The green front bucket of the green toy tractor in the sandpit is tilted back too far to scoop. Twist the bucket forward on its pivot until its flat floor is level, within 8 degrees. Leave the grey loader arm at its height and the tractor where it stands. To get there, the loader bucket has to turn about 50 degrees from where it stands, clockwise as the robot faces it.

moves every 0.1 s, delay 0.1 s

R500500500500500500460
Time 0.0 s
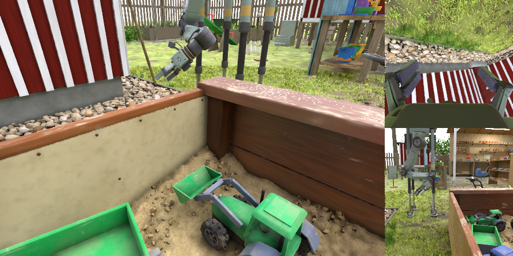C527 R462558481424565499482478404120e489512569

R502498495498500498460
R505495488496499494460
R510490477493499490460
R514486468490499486460
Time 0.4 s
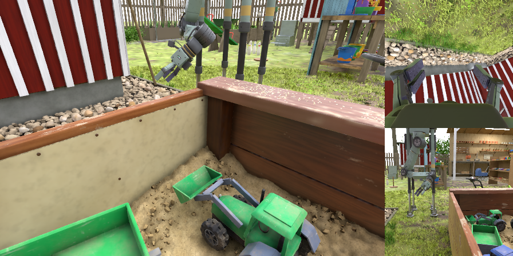C527 R463557478428569496482476405101e489512569

R517483461488499485460
R518481457487500484460
R520479453488500483460
R521478450488500483461
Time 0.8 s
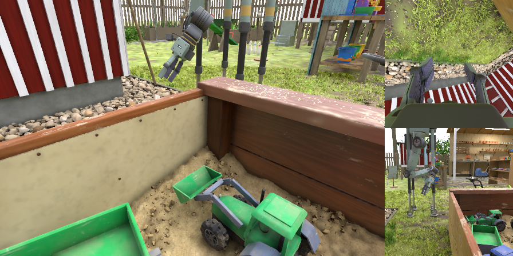C527 R470550462444582484475466409064e494516561

R522477449489501484500
R522477448491502486500
R522477450493502487500
R522476450494502488500
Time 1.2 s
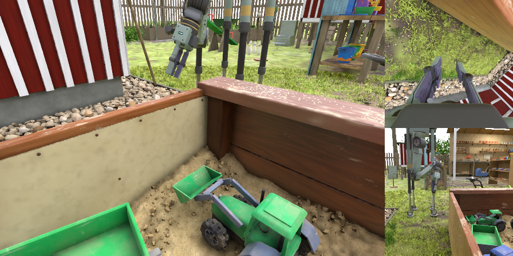C527 R480541441463589474466460415030e502522543

R521476450495503489500
R521476450496503490500
R522475449498504491500
R521475451500504492500
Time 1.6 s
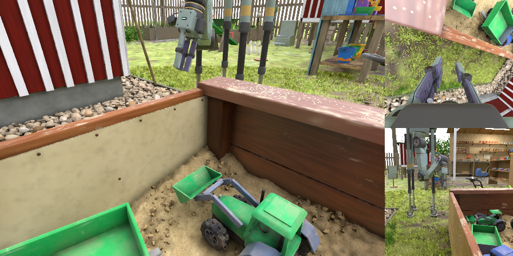C527 R489531421476592469456462419030e509522519

R521473450502505493500e522480435
R521473452504505494500
R522472451505506496500e524467437
R518472453507507497500e531458439
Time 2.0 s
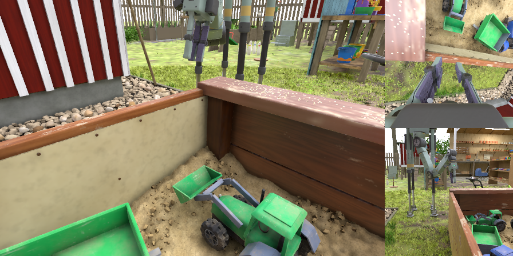C527 R498520401483595475447470421030e518514492

R520471452510507498500e542445437
R521471454513507499500e540435439
R519471458515507501500e527430445
R516472463515507502500e512428451
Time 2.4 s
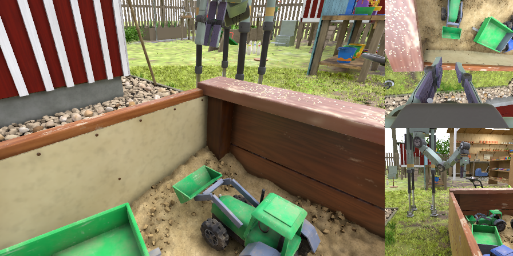C527 R506508381484598493438484423030e533493467

R513475469515507503500e499430459
R510479475514506504500e488433465
R507484482511504503500
R504490490507502502500
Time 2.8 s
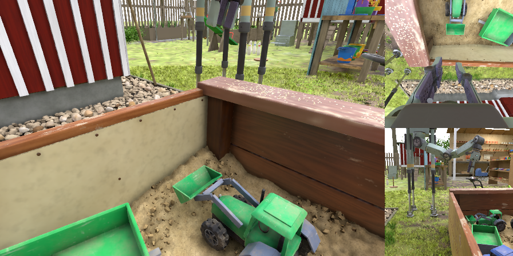C527 R512498370480597516432498427030e534464449

R501496495504502501500
hold
hold
hold
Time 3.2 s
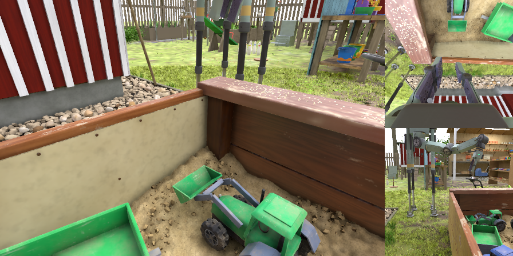C527 R513496368479595521430500428030e529452444

hold
hold
hold
Re506497501
Re511492501
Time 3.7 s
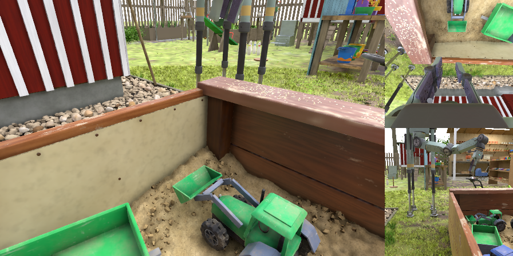C527 R513497368479595521430500428030e529452444

Re512489501
Re511489502
Re510488501
Re510486501
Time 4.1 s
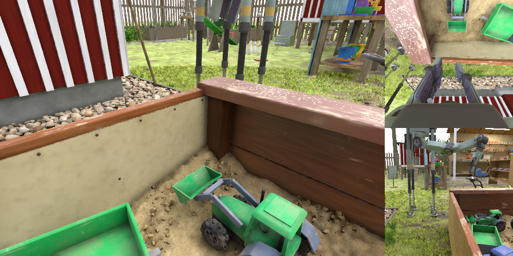C527 R512497368479596521430501428030e533448444

Re508485500
Re507486501
Re506486501
Re505484500
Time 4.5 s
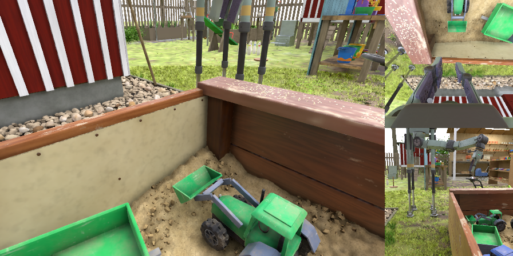C527 R512497368479595521430501428030e536443445

Re504483501
Re502483500
Re500485499
Re501485499
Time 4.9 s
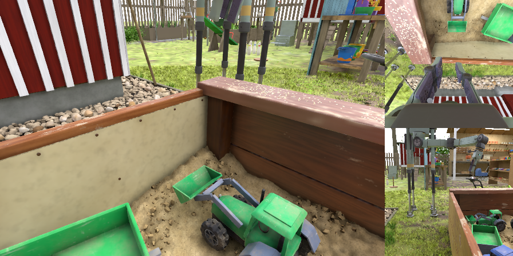C527 R513497368479595521430500428030e538436445

Re500483499
hold
hold
Re498483500
Re498483500
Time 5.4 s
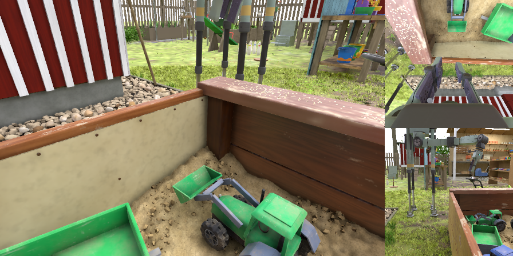C527 R512497368479595521430500428030e538433444

Re498483500
Re498482499
Re498482499
Re498482499
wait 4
Re500492500
Re499486500
Re498482499
Re498482499
Re498482499
Re498482499
Re498482499
Re498482499
Re498482499
Re498482499
Re498482499
hold
hold
hold
R500502500
R499510501e501501501
R497521502500500501500e500502499
R497531504500501501500e500503499
R499536505e500505499
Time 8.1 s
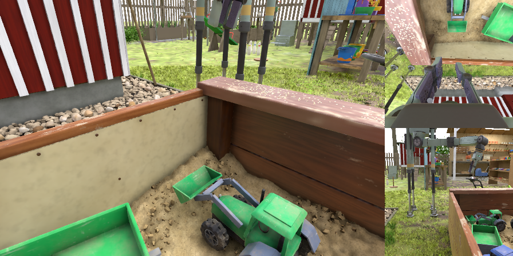C527 R512500368478595521430500428030e538434444

R502534506500500500500e501505499
R504527505e501504499
R503517503500499500500e500502499
R501507501
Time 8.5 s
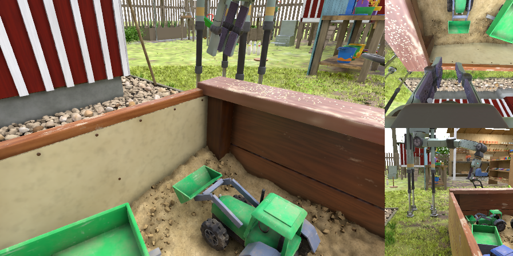C527 R512514370478595522430500428030e538436445

R500501500
hold
hold
hold
R500503500e500503500
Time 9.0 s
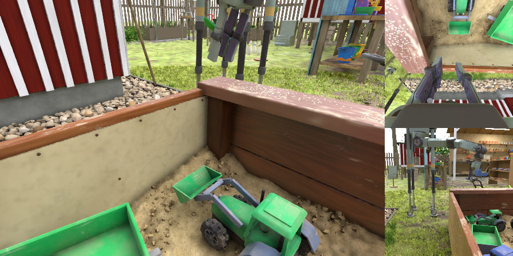C527 R513516371478595521431500428030e538436445

R500507500e500507500
R500513500e500513500
R500517500e500517500
R500521500e499521499
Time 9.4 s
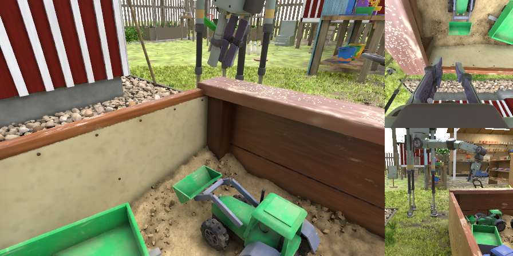C527 R513520371478595521431500428030e538438445

R500525500e499523500
R500526500e499524500
R500523500e500522500
R500520500e500521499
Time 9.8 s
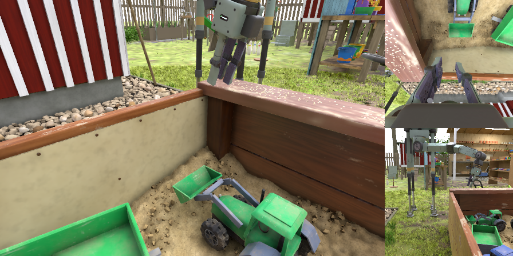C527 R513530371478595521431500428030e537448444

R500520500e500521499
R500521500e500521499
R500523500e500524499
R500524500e500524500
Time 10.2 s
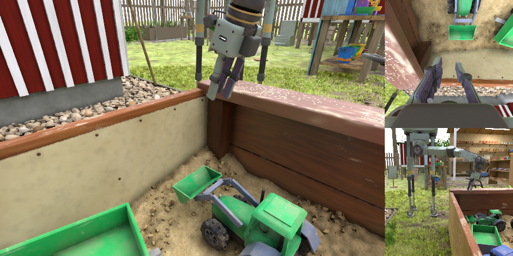C527 R513538371478595521431500428030e537456444

R500520500e500519500
R500516500e500517499
R500517500e500517499
R500521500e500522499
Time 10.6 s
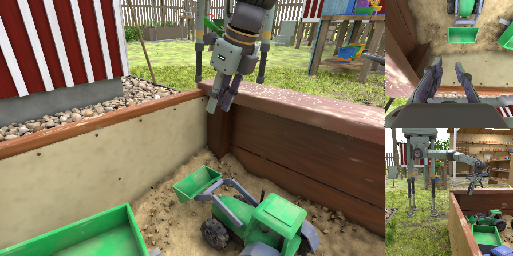C527 R513546371478595521431500428030e537465444

R500523500e500523500
R500520500e500520500
R501517500e500516499
R500518500e501519500
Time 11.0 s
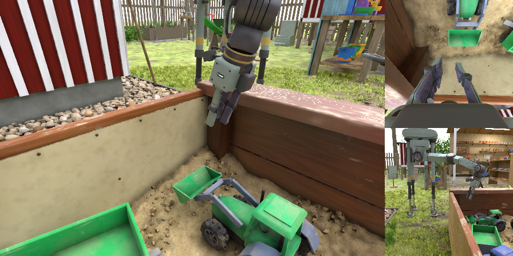C527 R513555371478595521431500428030e537474444

R500521500e501521500
R500523500e500523500
R500523500e500523500
R499523500e500524500
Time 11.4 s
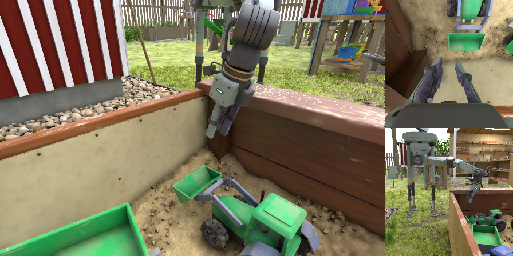C527 R513564371478595521431500428030e537482444

R500523500e500524500
R500521500e500521500
R500519500e500518500
R500516500e501517499
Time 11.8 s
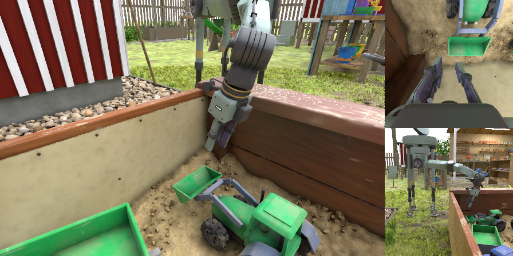C527 R513573371478595521431500428030e537491444

R500514500e502516501
R500508500e501510500
R500504500
hold
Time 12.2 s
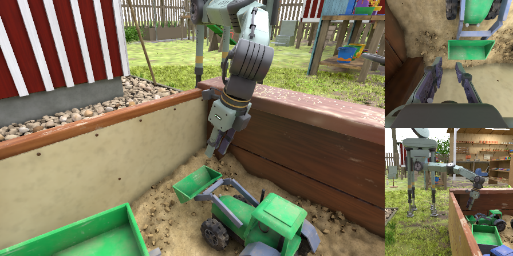C527 R513577371478595521431500428030e538497445

hold
hold
R500506500
R500511500
R500517501
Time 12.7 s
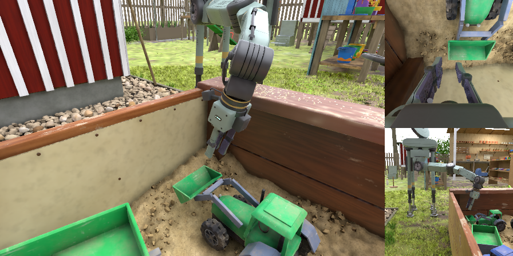C527 R513578371478595521431500428030e538498444

R501519500
R501521500
R500521500
R500520500
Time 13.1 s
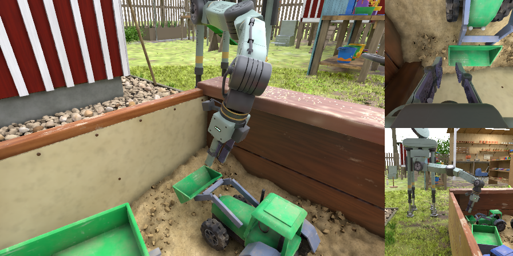C527 R513586371478595521431500428030e536503444

R500521500
R500518500500500500500
R499514500
R499509500
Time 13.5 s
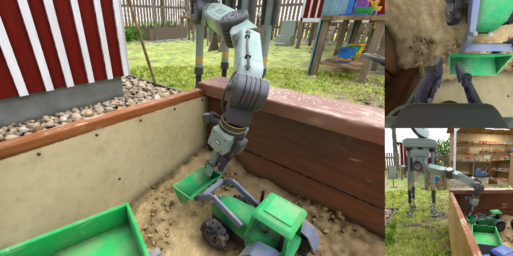C527 R513594371478595522431500428030e532509444

R500507500
R501504499
hold
hold
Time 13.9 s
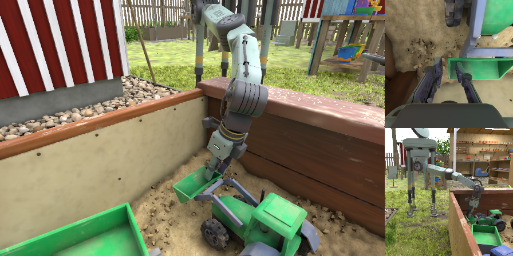C527 R513597371478595521431500428030e529511444

R500500500500500500470
hold
hold
hold
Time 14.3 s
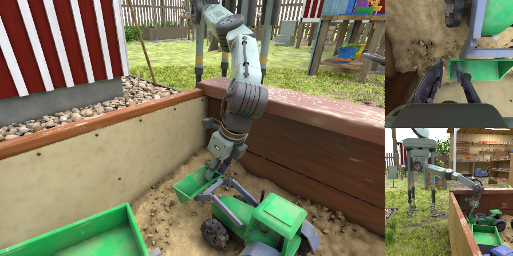C527 R513597371478595522430500428025e529512444

hold
hold
hold
hold
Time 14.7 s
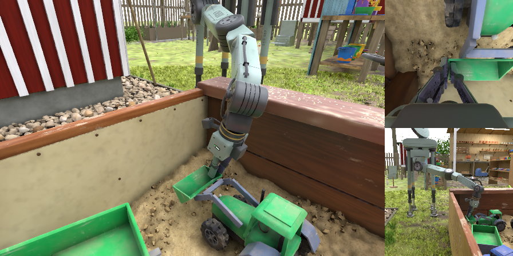C527 R513597371478595522431500428004e529512444

hold
hold
hold
hold
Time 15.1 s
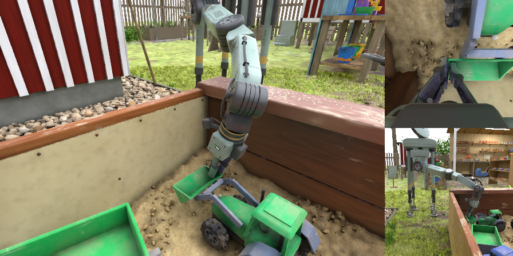C527 R513597371478595522431500428003e529512444

R499500500498500498500
R499501501496500496500
R499502501493501493500e527476504
R499502501491501491500
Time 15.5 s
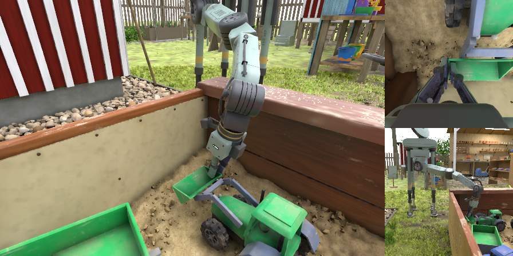C527 R513597371480596519431500428003e533509444

R498503502489501489500
R498503503488501488500
R498503503488501489500e513482503
R498503502489501490500
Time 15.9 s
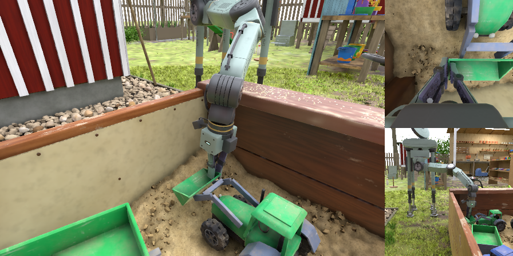C527 R512598371495600505431500428003e541498446

R499502501492500493500
R499501500494500494500e501495500
hold
hold
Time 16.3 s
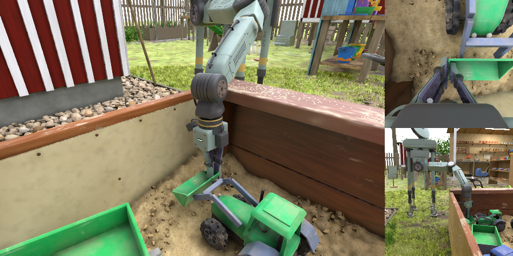C527 R512599372507599493431500428003e543494447

hold
hold
hold
R499501500499500500514
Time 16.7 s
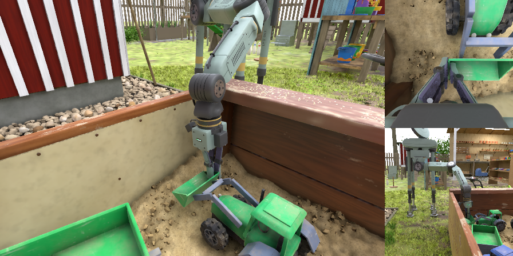C527 R512599372508599492431500428003e544494447

hold
hold
R501500500
hold
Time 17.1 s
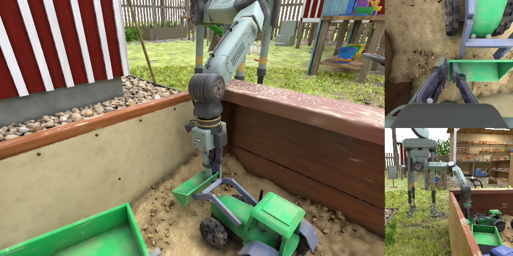C527 R511599372508599491431500428016e544494447

hold
R500500500501500500500
R500500500503500503500
R500500499506500506500
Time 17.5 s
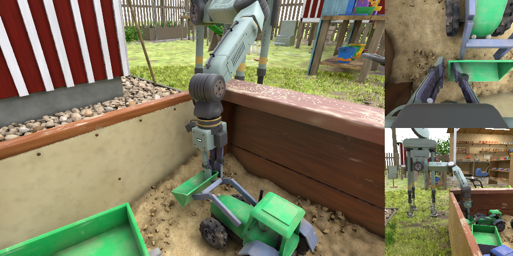C527 R512599372508599492431500428020e544494447

R502501499509500509500
R501501498512500511500
R501502499513500512500
R500501499512501512500
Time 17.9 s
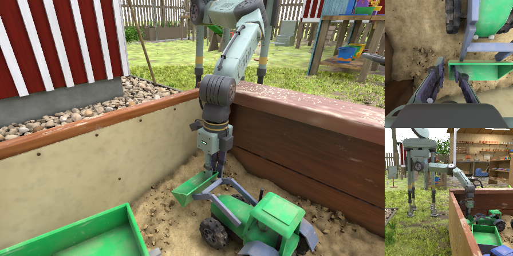C527 R512599371497600503431500428020e543501447

R501501499510500511500
R501501499508500509500
R501502500505500505500
hold
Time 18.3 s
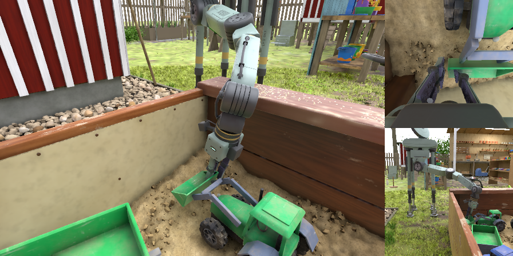C527 R512600371481597518430500428020e535511445

hold
R500500500499500499480
hold
R500499500500500500500
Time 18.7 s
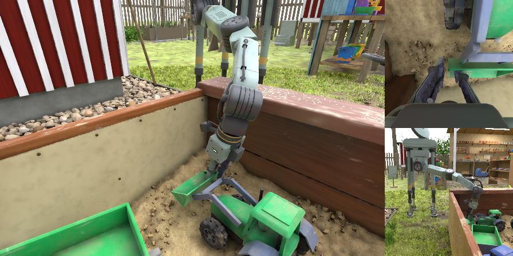C527 R512600371480596519430500428020e533512445

hold
R500500500
hold
hold
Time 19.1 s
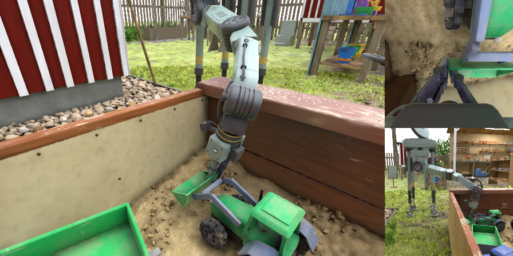C527 R512600371480596519430500428004e533512445

hold
hold
hold
R500501499498500498500
